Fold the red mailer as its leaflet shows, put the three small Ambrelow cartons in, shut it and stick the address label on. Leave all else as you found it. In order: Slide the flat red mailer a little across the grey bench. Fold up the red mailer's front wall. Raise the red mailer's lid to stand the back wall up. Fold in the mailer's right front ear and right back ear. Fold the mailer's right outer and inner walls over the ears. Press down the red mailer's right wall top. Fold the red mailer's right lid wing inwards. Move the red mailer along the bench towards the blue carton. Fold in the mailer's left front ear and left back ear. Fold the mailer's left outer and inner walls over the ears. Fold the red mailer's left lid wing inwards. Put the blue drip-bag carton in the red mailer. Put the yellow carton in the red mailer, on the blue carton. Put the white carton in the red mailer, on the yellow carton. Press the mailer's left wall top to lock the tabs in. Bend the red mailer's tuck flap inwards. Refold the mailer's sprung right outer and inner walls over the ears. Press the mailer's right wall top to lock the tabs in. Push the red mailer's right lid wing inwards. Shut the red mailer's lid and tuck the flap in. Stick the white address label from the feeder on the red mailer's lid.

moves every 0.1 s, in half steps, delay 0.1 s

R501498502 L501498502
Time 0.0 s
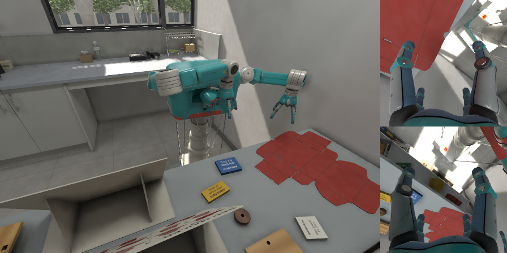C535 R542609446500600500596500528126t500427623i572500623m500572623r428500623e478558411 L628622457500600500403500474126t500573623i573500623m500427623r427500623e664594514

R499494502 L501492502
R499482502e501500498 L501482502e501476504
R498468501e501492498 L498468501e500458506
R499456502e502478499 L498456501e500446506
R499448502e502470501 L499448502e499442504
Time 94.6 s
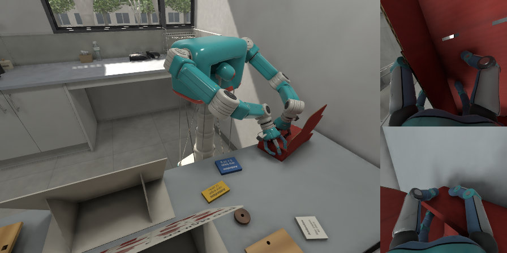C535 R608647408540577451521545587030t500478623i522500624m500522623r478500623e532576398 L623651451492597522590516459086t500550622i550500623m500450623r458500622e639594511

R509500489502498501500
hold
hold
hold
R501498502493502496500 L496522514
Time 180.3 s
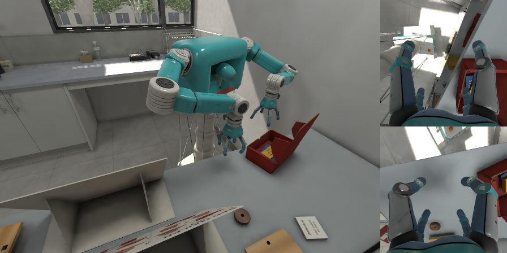C535 R543629398501600500584500445088t500449623i551500623m500550623r449500623e477556377 L605628460500600500600500491126t500573623i573500623m500427623r427500623e650583517

R390492489501522502500
R390492489501522502500t500498500i502500500r498500500
R388494490500522500500t500499500
R388494490500522500500
R388492490501522502500
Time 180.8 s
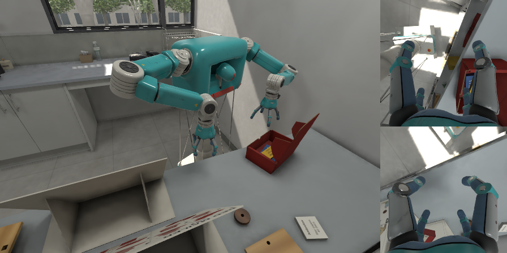C535 R511628395501600500569499428091t500448623i552500623m500552623r448500623e448546385 L605628460500600500600500491126t500573623i573500623m500427623r427500623e650583517

R390492489501522502500t500499500i501500500m500501500
R390494489500522500500
R390494489500522500500
R391492491500522500500
R406492493500518500500
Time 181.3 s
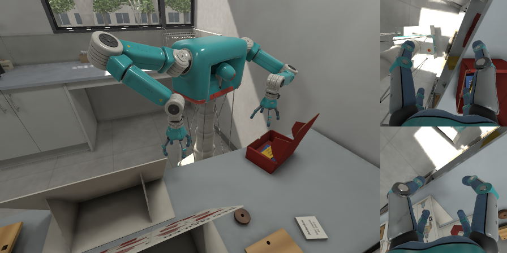C535 R482626392500600500552500415092t500447623i553500623m500553623r447500623e428529403 L605628460500600500600500491126t500573623i573500623m500427623r427500623e650583517

R431494494501512502500
R461496495501508502500
hold
hold
hold
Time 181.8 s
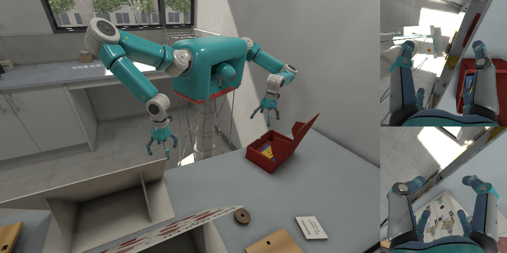C535 R470626390500600500544500410092t500447623i553500623m500553623r447500623e424520413 L605628460500600500600500491126t500573623i573500623m500427623r427500623e650583517

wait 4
B500500503
B499500510
B499500523
R501498502 B498500537
L501498502 B497501547
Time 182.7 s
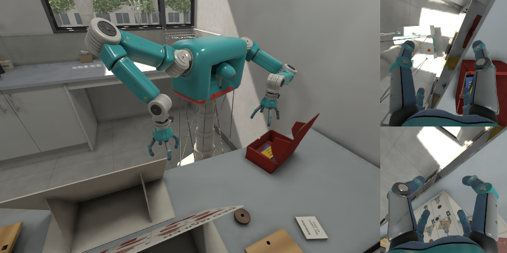C535 R473626389500600500547500412092t500447623i553500623m500553623r447500623e427521410 L606628462500600500600500494126t500573623i573500623m500427623r427500623e649583520

B497502557
R502498499 L501498502 B497503565
B496504572
B496506578
R500498500500498500500 B496508582
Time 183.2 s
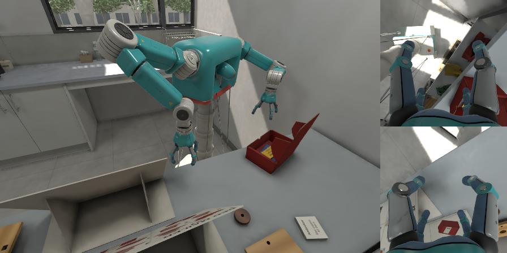C535 R496626380500600500563500423092t500447623i553500623m500553623r447500623e447521391 L612628479500600500599500514126t500573623i573500623m500427623r427500623e642583544

B496510584
B496512585
L501498502 B497514583
B497516578
B497517570
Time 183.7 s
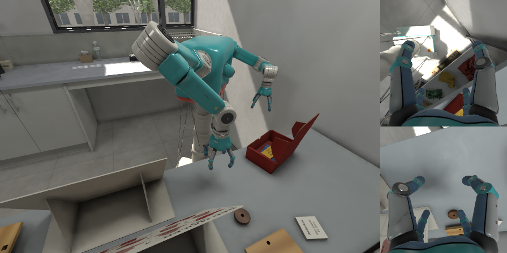C535 R526626376500600500581500441092t500447623i553500623m500553623r447500623e479521372 L614628500500600500593500537126t500573623i573500623m500427623r427500623e626583573

R498498501 B497519559
B497521547
R498498501 B497523536
L499498498 B498524525
R496498499 B498525512
